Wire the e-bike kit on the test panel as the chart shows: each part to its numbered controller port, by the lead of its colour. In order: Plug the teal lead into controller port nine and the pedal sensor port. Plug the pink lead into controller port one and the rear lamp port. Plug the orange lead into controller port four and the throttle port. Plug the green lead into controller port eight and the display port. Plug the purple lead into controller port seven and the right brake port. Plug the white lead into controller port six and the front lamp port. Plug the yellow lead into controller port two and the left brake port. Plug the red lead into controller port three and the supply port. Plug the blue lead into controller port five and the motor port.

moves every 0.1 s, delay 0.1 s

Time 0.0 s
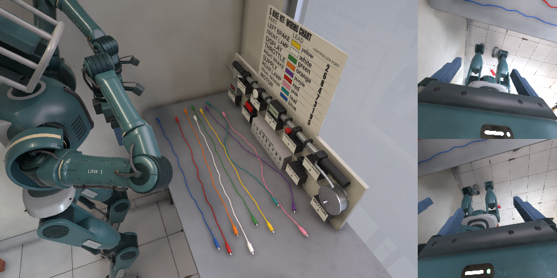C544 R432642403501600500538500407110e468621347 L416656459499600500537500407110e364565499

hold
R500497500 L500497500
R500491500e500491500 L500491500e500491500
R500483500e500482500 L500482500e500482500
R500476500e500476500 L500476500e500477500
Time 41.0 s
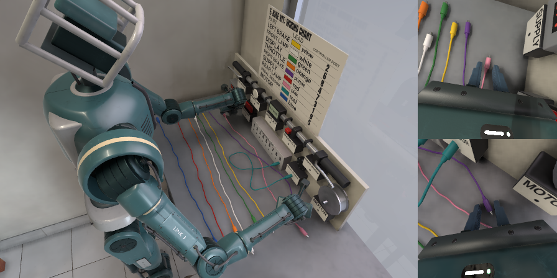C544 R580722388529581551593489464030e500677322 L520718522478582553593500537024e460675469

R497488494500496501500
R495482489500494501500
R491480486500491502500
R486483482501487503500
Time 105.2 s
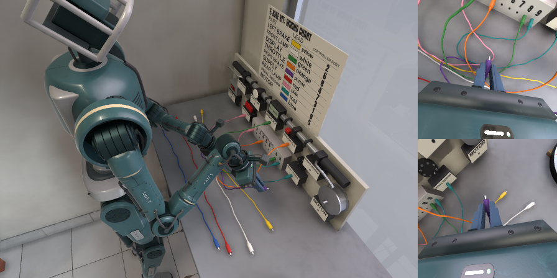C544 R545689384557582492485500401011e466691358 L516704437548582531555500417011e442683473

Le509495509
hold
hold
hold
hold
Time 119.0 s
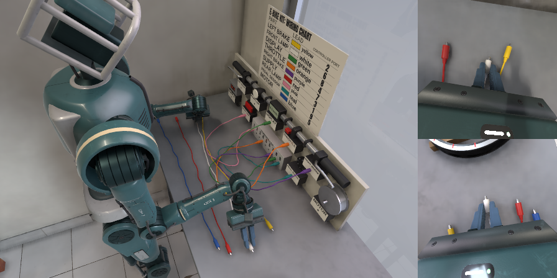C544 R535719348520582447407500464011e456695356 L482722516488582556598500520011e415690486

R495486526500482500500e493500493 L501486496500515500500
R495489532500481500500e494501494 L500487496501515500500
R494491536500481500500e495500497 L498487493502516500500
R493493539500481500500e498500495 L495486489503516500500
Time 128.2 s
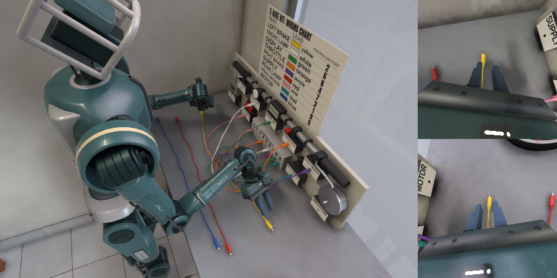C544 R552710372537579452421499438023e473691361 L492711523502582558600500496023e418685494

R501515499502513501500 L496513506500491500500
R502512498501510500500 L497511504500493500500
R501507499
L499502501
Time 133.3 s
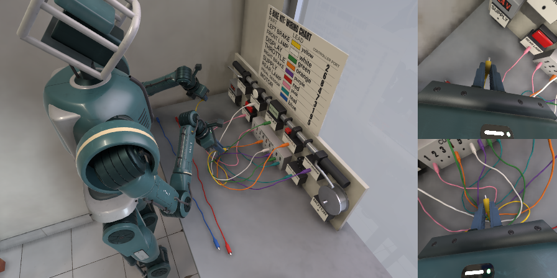C544 R515705443557582509516500401011e474689370 L494689512536582545578500438012e411678506

Le503512483
L500500499e505519472
Le507521466
Le509519465
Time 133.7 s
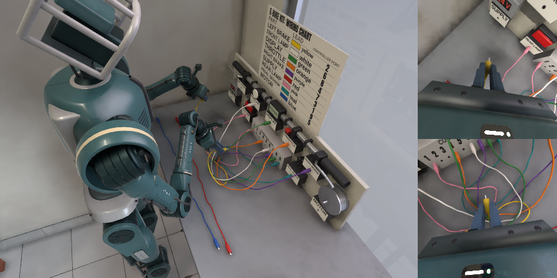C544 R515705443557582509516500401011e474689370 L494689512536582544578499438012e412682499

L501500500e510517464
Le511515463
L500500499e512513462
Le510509470
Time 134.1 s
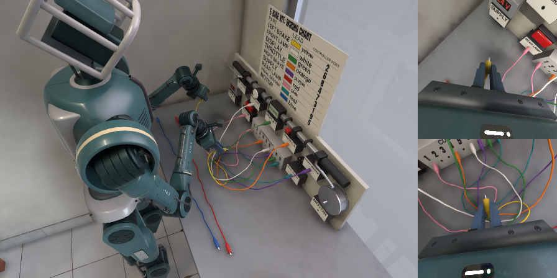C544 R515705443557582509516500401011e474689370 L495689512536582544578499438012e416690484

hold
hold
hold
B500503500
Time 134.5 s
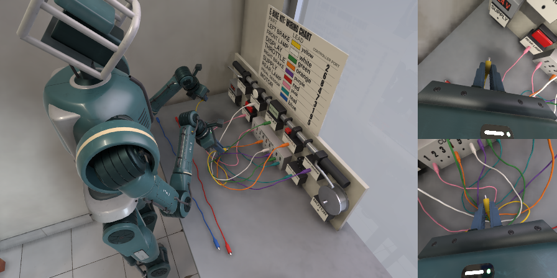C544 R515705443557582509516500401011e474689370 L494689512536582545578500438012e418692477

B500510500
B500518500
B500525500
B500528500
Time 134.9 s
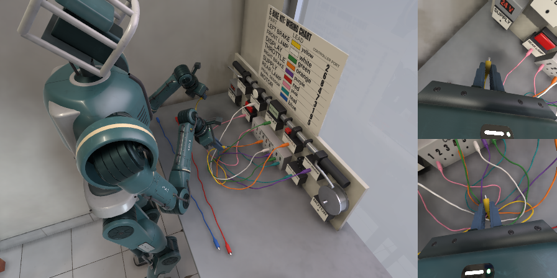C544 R513705447557582510516500401011e473689374 L493689516536582545578500438012e417692480

B500527500
B500521500
B500512500
hold
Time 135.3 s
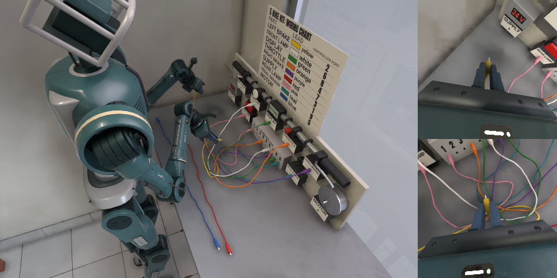C544 R509705457557582509516500401011e469689384 L489689526536582545578499438012e413692490

hold
hold
hold
hold
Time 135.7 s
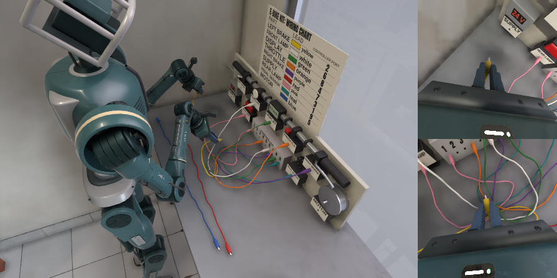C544 R509705457557582509516500401011e468689384 L489689526536582545578500438012e413692491

hold
hold
R511502504501498500500 L510498501500504500500
R524505508503496501500 L521496503500509500500
R537508512504495501500 L533494504500513500500
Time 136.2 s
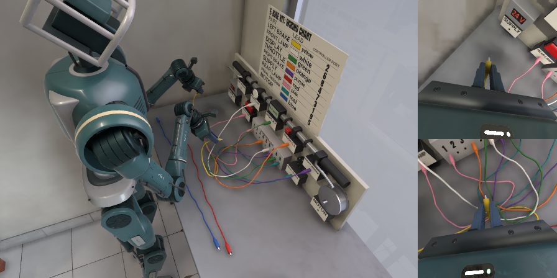C544 R510705457557582510517500402011e469689384 L490689526537582544577500437012e413692492

R543509515505494501500 L539493504500516500500
R547510517505493502500 L543491504500518500500
R549510517505492502500e526487502 L544491504500519500500
R548509516505492501500 L543492504500518500500
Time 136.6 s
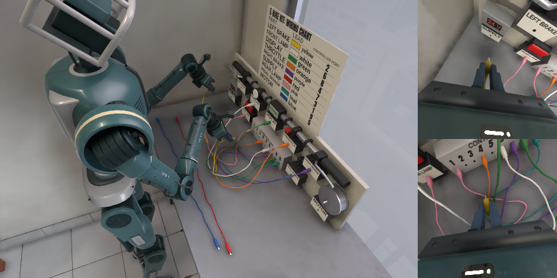C544 R527709463554582520525507403011e476686385 L505686528545582535562500421012e423688498

R544508514505493501500 L539493504500516499500
R535507512505494502500 L531493503500513499500
R526505509504495501500 L523495502500510500500
R514502505 L513497501500506500500
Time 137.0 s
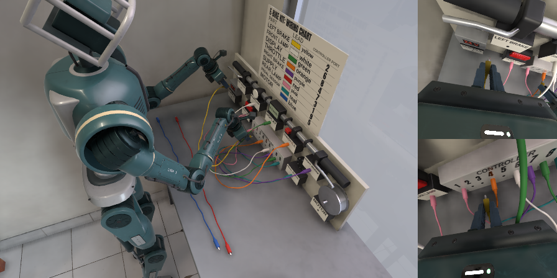C544 R544712469550581529534513407011e485680388 L520683529551582525544500410012e434681503

R505500502
hold
hold
R498502505 L502501496
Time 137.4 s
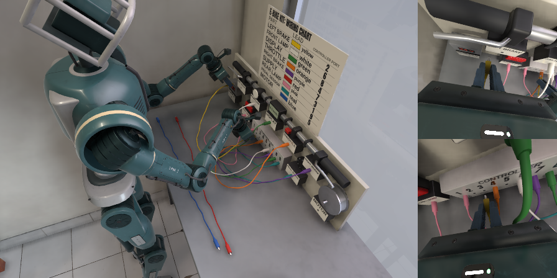C544 R549713471549581533537515408011e487679388 L525682530553582521537500407012e436680504

R496503511 L505501492
R496504514 L507502489
R496504515 L507502489
R498506513 L508502490
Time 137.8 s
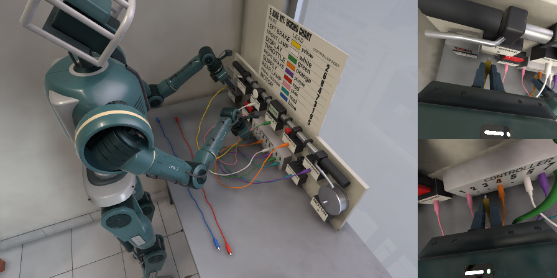C544 R548714475549581533537515408011e486678391 L527682527553582521537500407012e437680503

R499507512 L508502492
R502508507 L507503497
R504507504 L506503500
R505504502 L506502502
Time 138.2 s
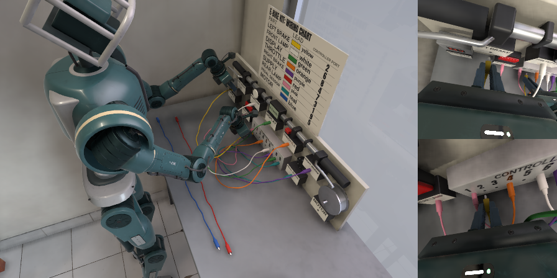C544 R548716479549581533536515408011e486676396 L529683524553582521537500407012e439680501

R505501502 L505501502
R505500502 L504500502
R505500501 L504500502
R505500502 L505500502
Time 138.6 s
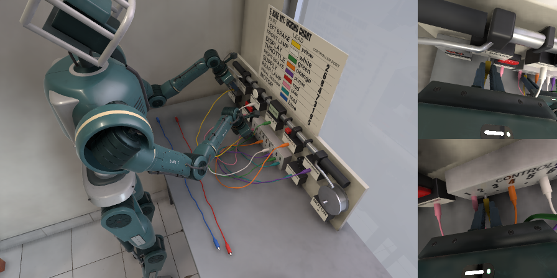C544 R550718480549581533537516408011e487675397 L532684525553582521537500407012e440679501

R505500502 L506500502
R507499503500501500500 L506499503
R508500503 L508499503
R510500504 L510499504
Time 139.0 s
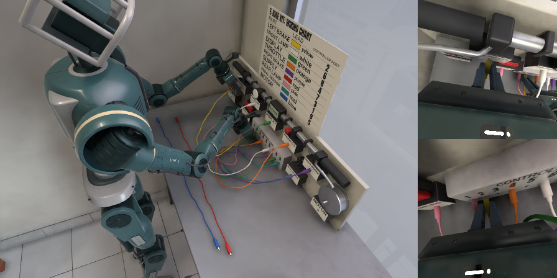C544 R551718481548581533536515408011e488673399 L533684525553582521537500407012e442678501

R512500504 L511499505
hold
L507499504
hold
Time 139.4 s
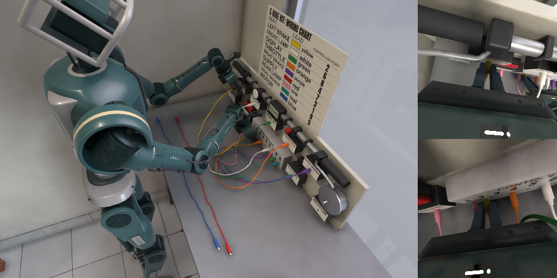C544 R553718481547582532536515408011e488671400 L535684526552583521537500407012e444676502

hold
R506499502 L505499503
R503499501 L503500502
R501499499 L500500501
R499499499 L498500500
R498499498
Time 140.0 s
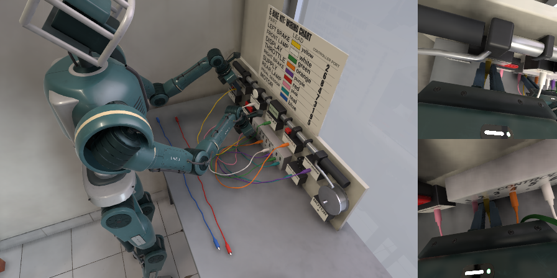C544 R553718481548581533536516408011e488672400 L535684526553582521537500407012e443677501

R498499498500500500500
hold
hold
R499499499499500500514 L499499500500500500514
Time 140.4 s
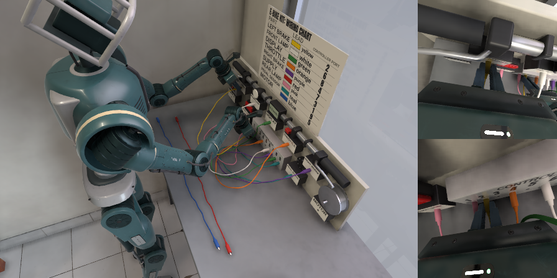C544 R553718481549581533536516408011e488673399 L535684526553582521537500407012e442677501

R499499499499500500508 L499499500500500500508
R500499500 L500499500
R500500500
R496494497 L498496499
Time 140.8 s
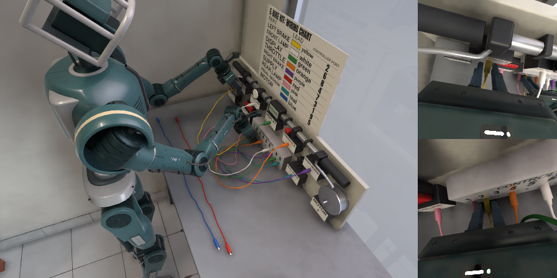C544 R552718481549581533536515408019e488673399 L534684526553582521537500407020e442677501

R489487493 L494491497
R479481488500502500500 L488486495
R469479483498504500500e490516483 L483485494500498500500
R460483478496507499505e485517483 L477492493500494500500
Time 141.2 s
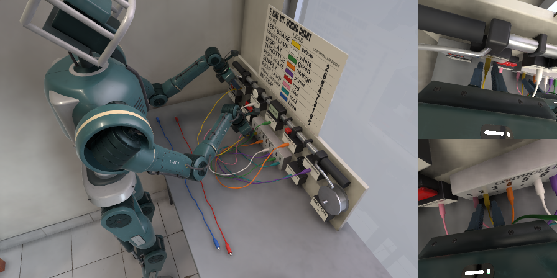C544 R548713478549581532535515408019e486676396 L532681525554582521537500407020e442678502

R453487475495509498503e480518486 L471502493500490500500
R451490473494510498500 L468510493500488500500
R452490470494510498500 L468513494500486500504
R458491464494510498500 L469514494500486500500
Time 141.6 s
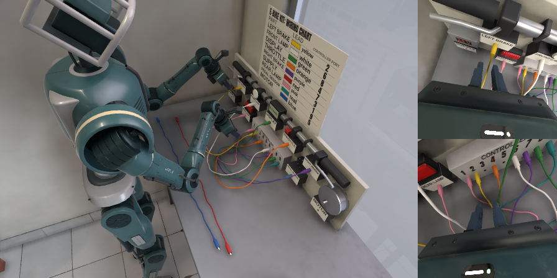C544 R529706468554582521525509404022e479684389 L520680522551582528548500412020e435683499

R464493457495510498500 L469515494500486501500
R475495450496507498500 L469515494500486501500
R487498446497505498504e492510459 L468515494500486500500
R498500442498508497500e495507457 L468515493500486500500
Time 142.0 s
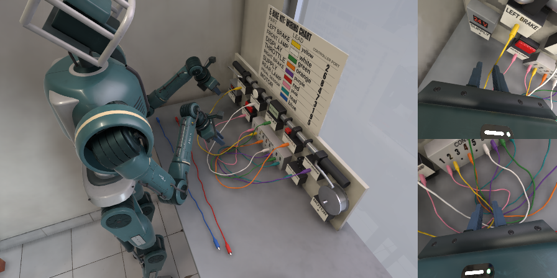C544 R514703451558581509513502401022e470690380 L507686519544582537565500424024e426688493

R506501442499513497497e495505459 L469515494500486500500
R511502440499514498500 L469515494500486501503
R512503441499513499500 L470515494500486501500
R512503442499514500500 L472514494501486500500
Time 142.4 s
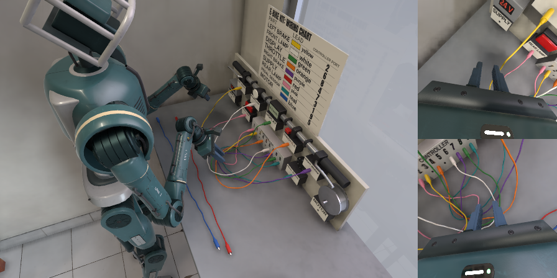C544 R515703430561579501501500400023e468692362 L496692517537582545578499437024e415693487

R511502442499515500500 L473514495500486500500
R511502442500515500500e492494463 L475514496500486500503
R511503441500516500500e492492463 L476514496500486500503
R511503441500517500500e490491467 L478514496500486500500
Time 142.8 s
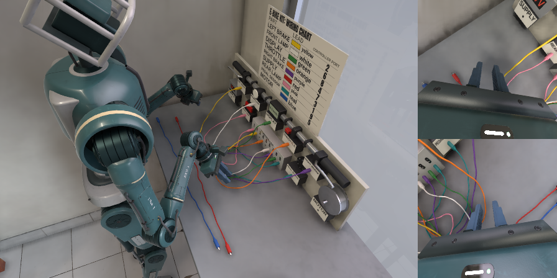C544 R520703405561579488481500402023e464691346 L484698515527582551589500454024e406695480

R509503442499518500500e488492471 L480514496500486500496
R507503445500519501500e488493476 L481514497500486501500
R505505448500519501500 L482514497500486501500e493500482
R501507455500519501500 L485513498500486500500e495500481
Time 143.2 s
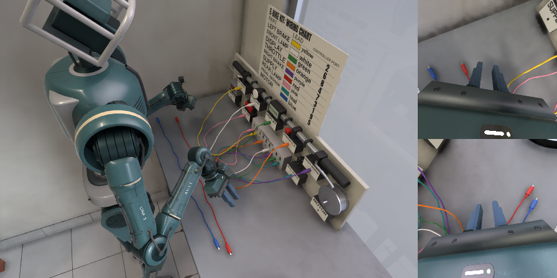C544 R524704381556578474458500409023e459687333 L475704513516582555596500473023e401695474

R498509461500520502500 L486513498500486500500
R494510469501520502500 L487512499500486500500
R491512474501520502500 L487513498500486500500e497500496
R489513480501519501500 L487513498500486500500e496500503
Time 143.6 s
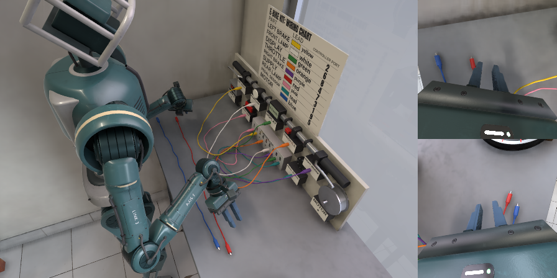C544 R524708361543580459432500427023e454686330 L467710512502582557600500496023e399695467

R487513485500519501500 L488513499500487500500e497500501
R487512488500519501500 L489511499500488500500e499500496
R488511489500517500500 L490510498500489500500e499500499
R490509491500514500500 L492508498500491500500e499500501
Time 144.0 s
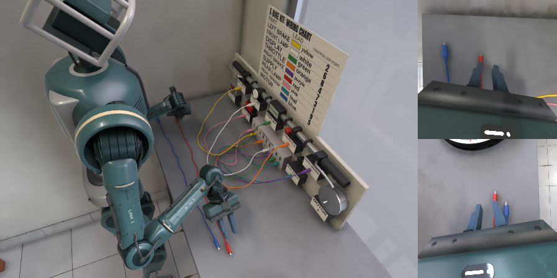C544 R519713354529581450414499449023e450688333 L462715511491582557599500515023e398695467

R492507494500510500500 L495506499500494500500
R496504496500506500500 L497503500500497500500
hold
hold
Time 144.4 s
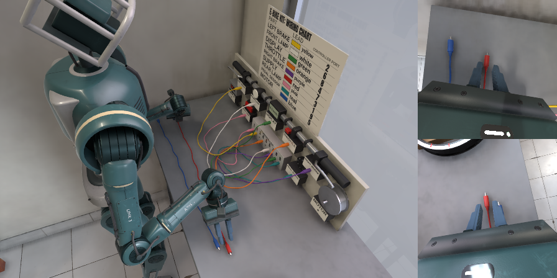C544 R516716351521582446407500463023e447690336 L460718511486582556597500525023e398695467

L500500500
hold
hold
hold
R501500500
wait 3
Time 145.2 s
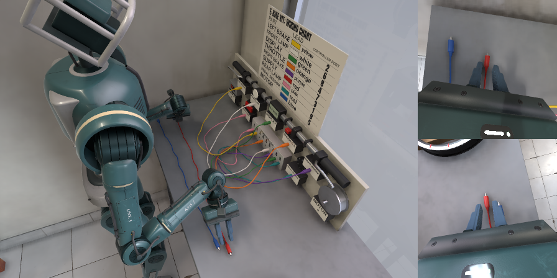C544 R516716351521582446407500463023e448690336 L460718511486582556597500525023e397695467

R502503496500501500500 L499502504500496500500
R504506492500502500500 L498505509500493501500
R504510491501503500500 L497508510500493501500
R503511493501503500500 L498509508500494500500
R502512496 L498510505
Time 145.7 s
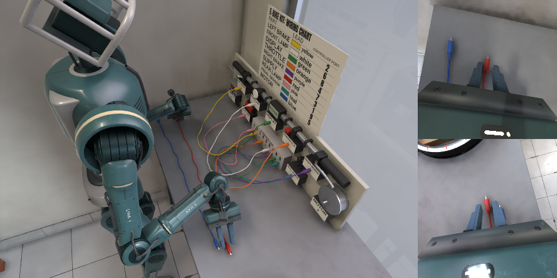C544 R517718349520582446406500465023e447690336 L459719513482582555595500531023e399695467

R501511498 L499511502
R501509499 L499510500
R500506500 L500506500
R500504500 L501503500
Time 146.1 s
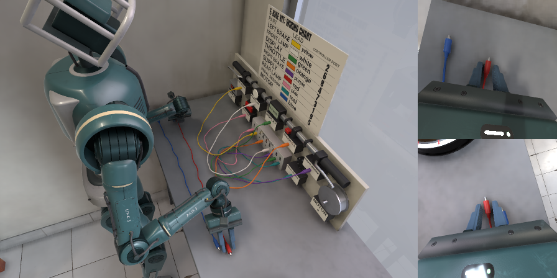C544 R518723347519582446406500467023e446690336 L458724515480582554594500535023e399695466

hold
hold
R500503501 L501502500499500500500
R500502501500499502477 L501501500499501500478
hold
